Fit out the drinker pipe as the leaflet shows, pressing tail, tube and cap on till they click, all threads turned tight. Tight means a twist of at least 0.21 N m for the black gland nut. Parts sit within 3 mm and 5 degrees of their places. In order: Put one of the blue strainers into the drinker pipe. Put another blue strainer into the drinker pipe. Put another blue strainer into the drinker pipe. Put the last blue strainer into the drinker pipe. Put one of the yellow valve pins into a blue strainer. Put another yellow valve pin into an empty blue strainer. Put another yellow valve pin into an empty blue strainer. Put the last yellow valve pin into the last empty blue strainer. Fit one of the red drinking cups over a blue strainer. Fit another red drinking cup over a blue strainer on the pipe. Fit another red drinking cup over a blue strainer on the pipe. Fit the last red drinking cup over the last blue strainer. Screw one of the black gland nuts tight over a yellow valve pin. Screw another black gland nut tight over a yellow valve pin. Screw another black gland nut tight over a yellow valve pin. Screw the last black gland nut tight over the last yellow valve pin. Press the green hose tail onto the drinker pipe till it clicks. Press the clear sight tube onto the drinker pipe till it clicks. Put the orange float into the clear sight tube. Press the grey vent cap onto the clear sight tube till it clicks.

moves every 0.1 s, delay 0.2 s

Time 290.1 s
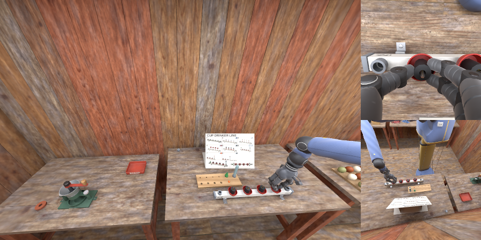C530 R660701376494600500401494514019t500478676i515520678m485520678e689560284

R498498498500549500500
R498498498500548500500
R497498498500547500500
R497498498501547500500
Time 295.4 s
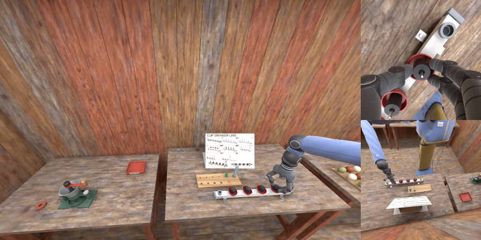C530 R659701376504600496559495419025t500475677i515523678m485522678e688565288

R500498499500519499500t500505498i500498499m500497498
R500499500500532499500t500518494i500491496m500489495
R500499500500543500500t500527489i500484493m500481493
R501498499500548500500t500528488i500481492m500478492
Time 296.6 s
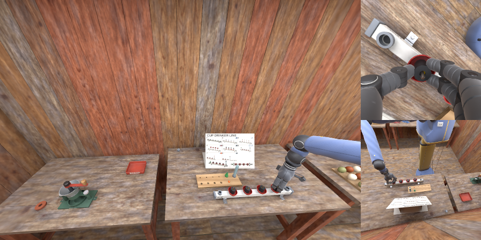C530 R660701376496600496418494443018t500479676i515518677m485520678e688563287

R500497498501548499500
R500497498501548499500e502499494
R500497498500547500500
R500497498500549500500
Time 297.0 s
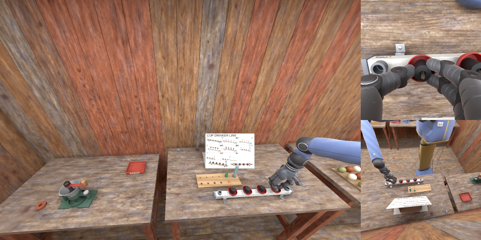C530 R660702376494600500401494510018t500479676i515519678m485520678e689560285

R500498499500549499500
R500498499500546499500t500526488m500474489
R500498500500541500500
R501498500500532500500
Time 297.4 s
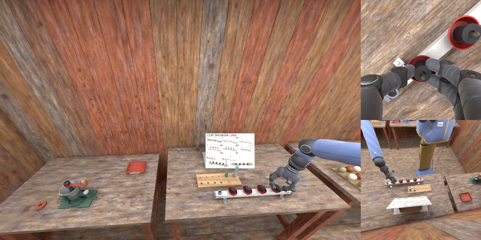C530 R659701375495600504436494577018t500479676i515517677m485522678e690557282

R503498500500516499500i500485493m500472488
hold
hold
R504497500t500521491i500490495m500477491
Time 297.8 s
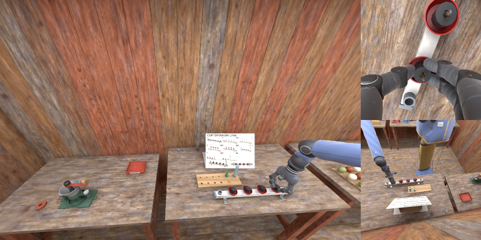C530 R659701375497600505467494594016t500480676i515514677m485522679e690557282

R504496500t500508497i500496498m500491497
Rt500499500i500501500m500501500
R504495500t500498500i500502500m500502500
R504490500t500497500i500502500m500503500
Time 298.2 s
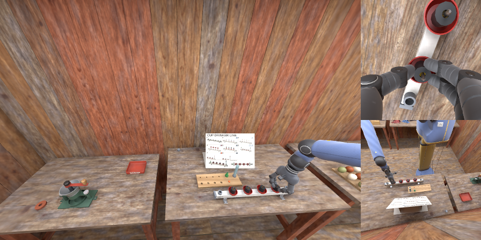C530 R659701375497600505467494594018t500478676i515515677m485524679e690557282

R502485500t500497500i500502500m500504500
R499481500t500493500i500509500m500505500
R494479501500499500500t500495500i500510500m500503499
R481480506500496500500t500496500i500508500
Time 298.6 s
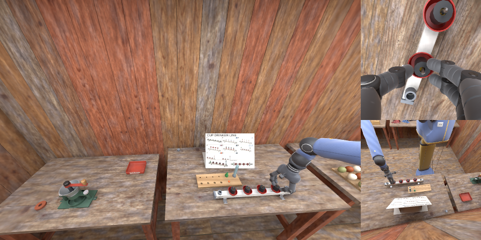C530 R659697375497600505468494595025t500475676i515519678m485527679e690556281

R466482513500493499500
R452483520499491499500
R444483525498490499500
R441483526498490499500
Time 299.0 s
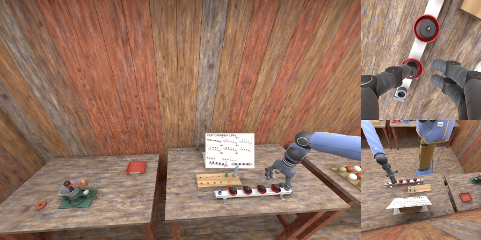C530 R646688381497600505460494591036t500470676i515528678m485529678e689560285

R440483526499489499500e485536542
R440483525499489499500e481534545
R441483525499490498500e478531547
R453490518499492499500e480519540
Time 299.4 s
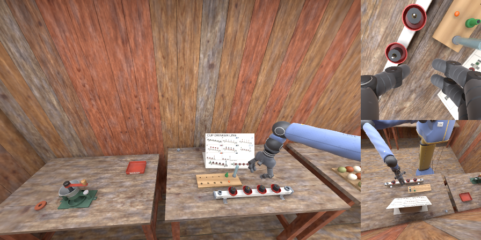C530 R622682391498600503446496584036t500470676i515528678m485529678e682575301

R468496513500494499500e486505528
R477498509500496500500e488499523
R478498508500496500500e488499522
R477499509500496500500e488500521
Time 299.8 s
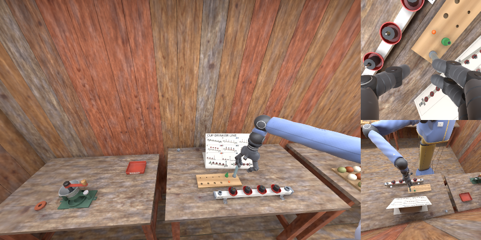C530 R607680397499600502439498579036t500470676i515528678m485529678e677580312

R471510511499495500500e484500527
R465523513499493500500e480499532
R470534512500492499500e479501531
R480542508500492499500e483509522
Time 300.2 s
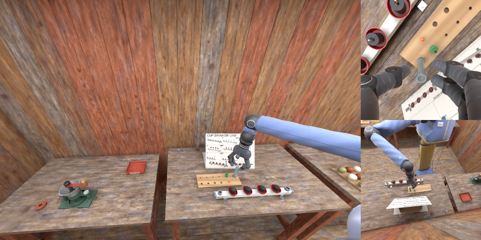C530 R596683402499600501433499574036t500470676i515528678m485529678e671579323

R490538502500493500500e489513512
R496528499500495500500e494510506
R500514498
hold
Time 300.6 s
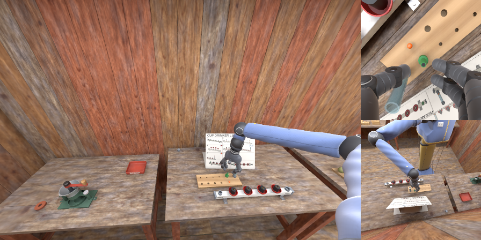C530 R589700405500600500425500567036t500470676i515528678m485529678e663582333

hold
R498498499
hold
hold
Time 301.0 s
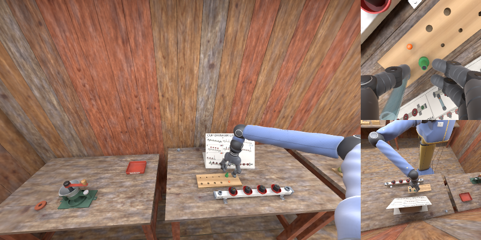C530 R589702405500600500425500566036t500470676i515528678m485529678e662583334

R499504500t500504500i500496500m500495500
R499510502
R499514501t500504500
R500515500t500504500i500496500m500495500
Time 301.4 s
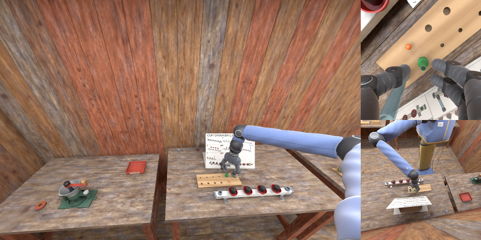C530 R588704406500600500425500566031t500473676i515526678m485526678e662584335

R500514498t500504500i500496500m500495500
R500511498t500504500m500495500
R500505498t500504500i500496500m500495500
R499501499t500504500i500496500m500495500
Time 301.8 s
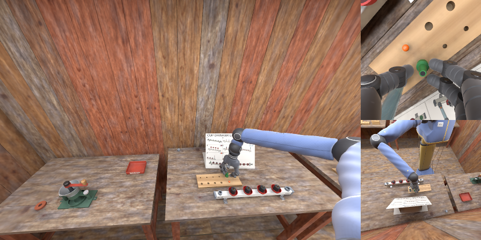C530 R589711406500600500425500566021t500477676i515522678m485521678e661587335

Rt500504500m500495500
Rt500504500i500496500m500495500
Rt500504500i500496500m500495500
Rt500504500m500495500
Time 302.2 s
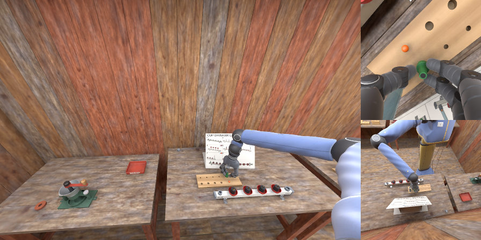C530 R589712406500600500425500566013t500482676i515518678m485516678e660587335

Rt500504500i500496500m500495500
Rt500504500i500496500m500495500
Rt500499500m500500499
Ri500496500m500500499
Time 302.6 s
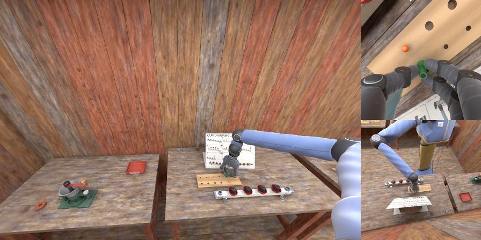C530 R589712406500600500425500566004t500485677i515514678m485511678e661587335

Ri500496501
Ri500496500
Rt500501500i500500499
Rt500504499i500499499m500498500
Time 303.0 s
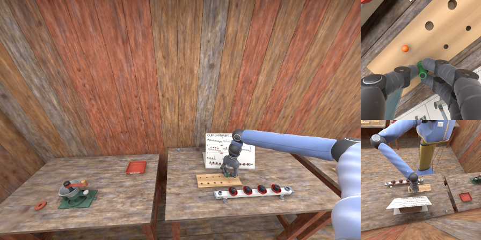C530 R589712406500600500425500566004t500484677i515510678m485511678e661587335

hold
Rm500498499
R499497499
R499493499
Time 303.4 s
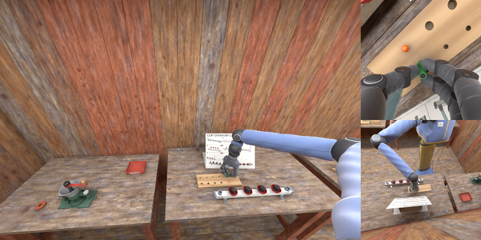C530 R589712406500600500425500566003t500485676i515510678m485511678e661587335

R499487498
R497484495
R494482491
R487481481
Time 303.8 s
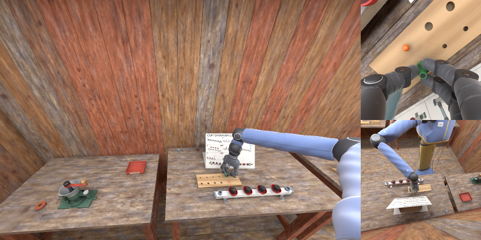C530 R588709406500600500425500566002t500486676i515510678m485511678e661586335

R480481471
R474482460
R469482455e504496496
R468483453e502495499
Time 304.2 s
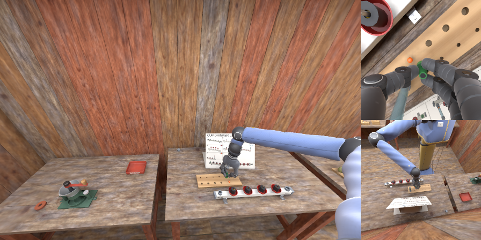C530 R581700394500600501425500566002t500486676i515510678m485511678e664584332

R469483454e500496501
R472486458e498494504
R477490465e497487507
R484498476e497488507
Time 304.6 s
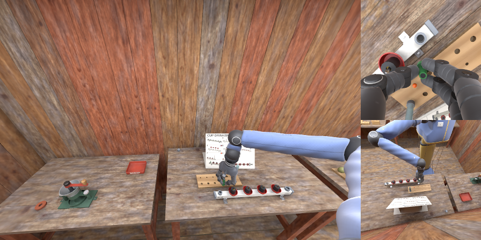C530 R570695377500600501425499566002t500486676i515510678m485511678e664583333

R490502486e498495504
R495503493e500498501
Re501499499
hold
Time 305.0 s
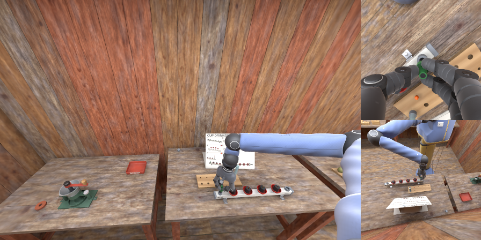C530 R564694368500600501425500566002t500486676i515510678m485511678e662579336

hold
R499499499
R498500498499499500500
R498502498
R499504499500500500500
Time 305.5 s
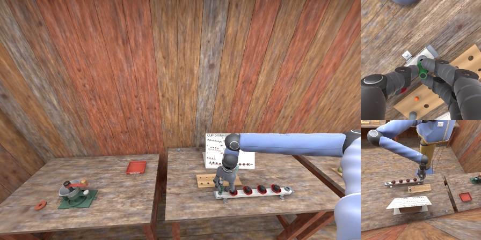C530 R564695368500600500425500566002t500486676i515510678m485511678e661579336

R500506499
R500507499
R499507499
R499506499
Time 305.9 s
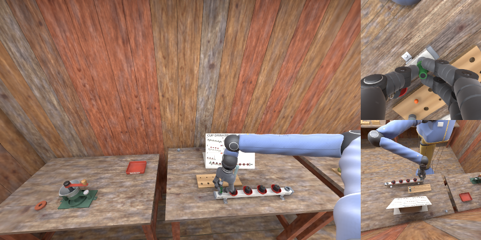C530 R564697368500600499424501565002t500486676i515510678m485511678e661580337

R499505498
R499505498
R499505498
R499507498
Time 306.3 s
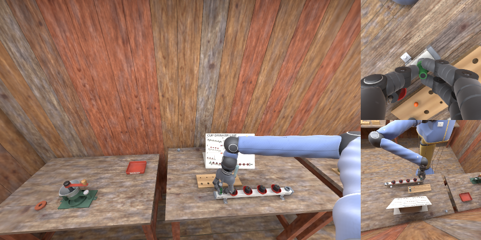C530 R564700368500600500424500566002t500486676i515510677m485510677e661581337

R500510498
R500512498
R501513497
R501514497
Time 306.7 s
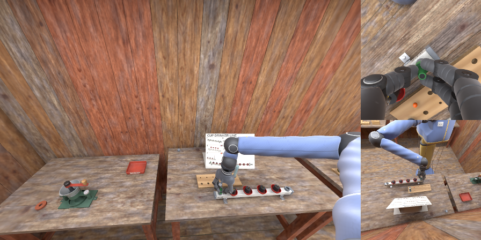C530 R564701369500600500424500566001t500485677i515508676m485509676e661582337

R501509497
R502503496
R501500496
R501497497
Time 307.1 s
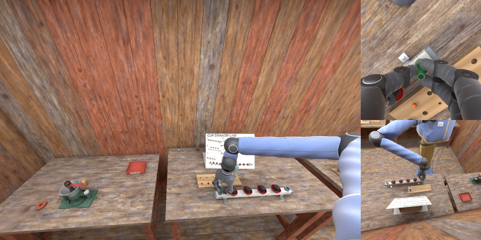C530 R564701369499600500424499565002t500484677i515508675m485508675e661582338

R500496497
R499495498
R499495498
hold
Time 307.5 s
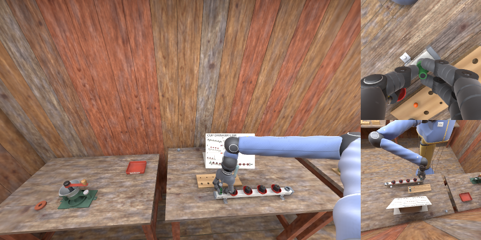C530 R564700368500600500424500566002t500486677i515510678m485511677e661581336

hold
hold
R499497499t500500499i500500499m500499500
Rt500491500i500510500m500509500
R499497499t500482500i500520500m500520500
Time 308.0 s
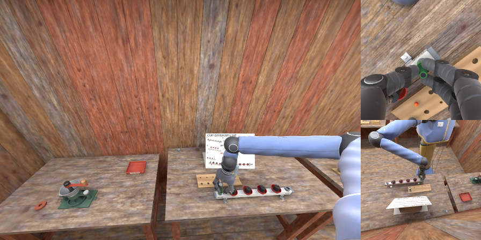C530 R564699368500600500424500565002t500486676i515510678m485511678e661581336

R499496499t500480500i500523500m500522500
R499493499t500486500i500516500
R499488498e503492498
R499483498e503486499
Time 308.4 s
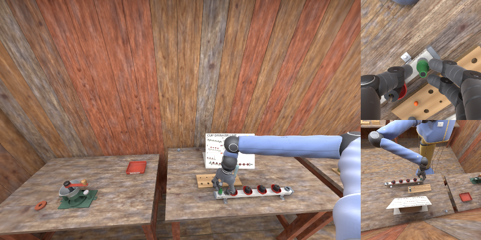C530 R564698368500600500424500565039t500468676i515530678m485530678e661581337

R501481500500499500500e502484499
R507483505500495500500e505485495
R514485512500490500500
R525487523500485500500
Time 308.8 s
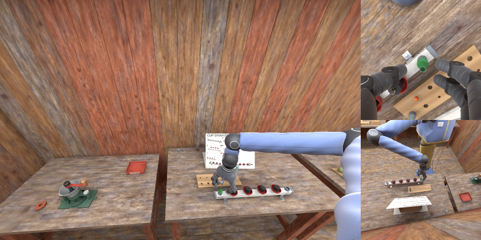C530 R564692368500600500423500564048t500464676i515534678m485534678e662574336

R534489532500481500500
R540491537500478500500
R542491539500477500500
R543491540501476500500e508491489
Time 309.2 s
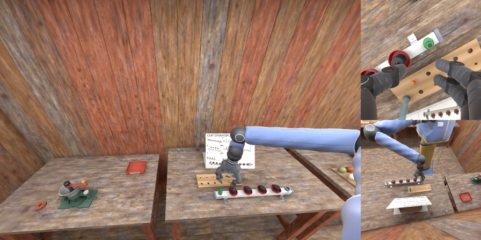C530 R574687378500600500412500548048t500464676i515534678m485534678e666572331

R542490539501477499500e505492493
R538491535501479499500e504496494
R532493529501482499500e502498497
R523495521501486499500
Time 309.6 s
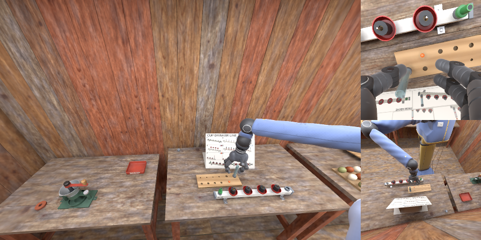C530 R595684398500600499401500511048t500464676i515534678m485534678e670568326

R515495514501491499500
R506496506501496499500
hold
hold
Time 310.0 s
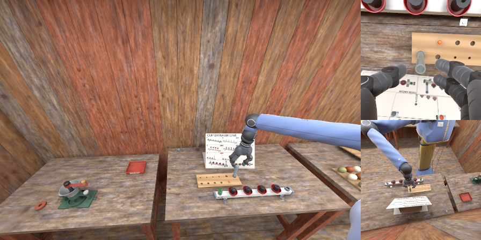C530 R604682406500600500400500493048t500464676i515534678m485534678e670567326

R499499499
hold
R499504499t500504500i500495500m500495500
R500512499
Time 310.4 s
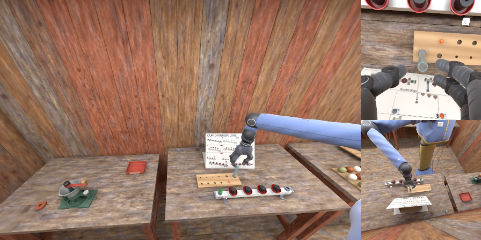C530 R604682407500600500400500493048t500464676i515534678m485534678e670567326

R500523499t500504500
R500532498t500504500i500496500m500495500
R499536498t500504500i500496500m500495500
R500537499t500504500i500496500
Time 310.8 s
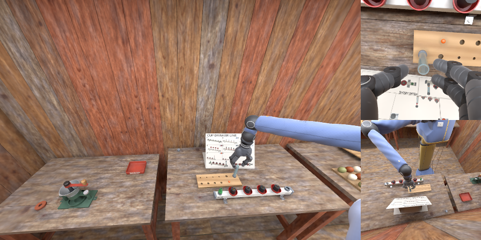C530 R604690407501600500400500493039t500468676i515530678m485530678e668571328

R499533499t500504500i500496500m500495500e495509506
R499527498t500504500i500496500m500495500
R499520498t500504500i500496500
R499517498t500504500i500496500m500495500
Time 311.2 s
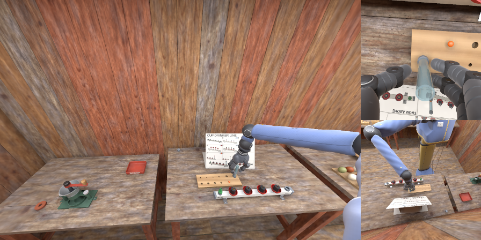C530 R604704407500600500400500493030t500473676i515526678m485525678e666574330

R500511499t500504500i500496500m500495500
Rt500504500i500496500
R499499499t500504500i500496500m500495500
Rt500504500i500496500m500495500
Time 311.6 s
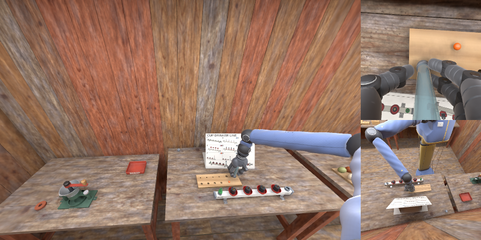C530 R604713407501600500400501493019t500478676i515520678m485518678e665577331

Rt500504500i500496500m500495500
Rt500499500i500495500m500500499
Rt500501499i500499499m500498499
Rt500504499i500498499m500497499
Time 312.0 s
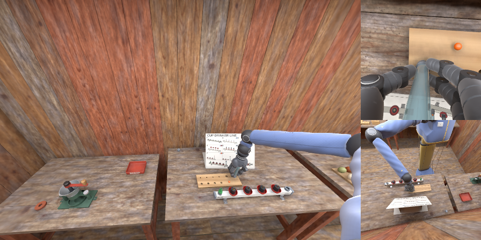C530 R604712407500600500400500493012t500481677i515517678m485515679e665577331

Rt500504499i500500499m500498499
Rt500503499
Ri500498499m500497499
hold
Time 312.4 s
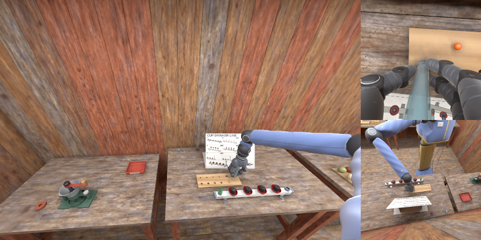C530 R604713407500600500400500493012t500482676i515517678m485516678e665577331

hold
hold
R499492498
R500486498
